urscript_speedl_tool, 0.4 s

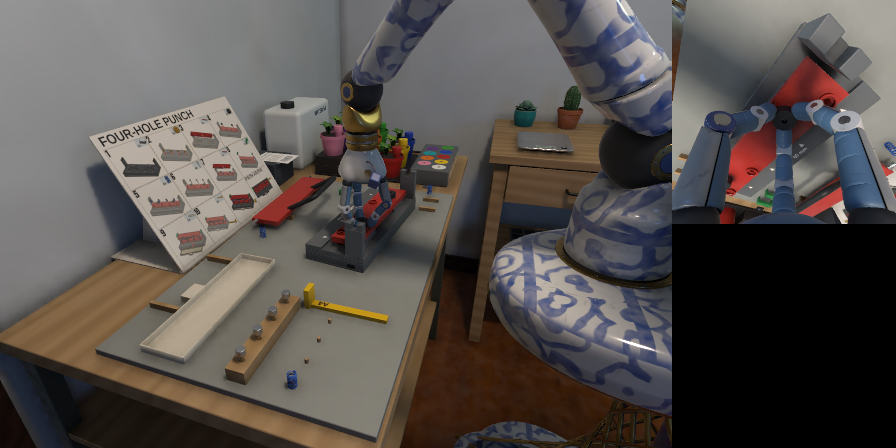R 43 371 751, 1 100 -1, -94 1 33, 19, tips 0 -17 147, 16 9 146, -15 9 146. Base. Camera 453, -1 45 89, 100 3 0

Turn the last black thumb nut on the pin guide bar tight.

speedl(in_tool([0.000, 0.000, 0.000, 0.01, 0.00, 2.06]), a=5)
rq_move(247)
set_thumb([0.000, 0.000, 0.000])
set_index([0.000, 0.000, 0.000])
set_middle([0.000, 0.000, 0.000])
set_base([0.000, 0.000, 0.000])
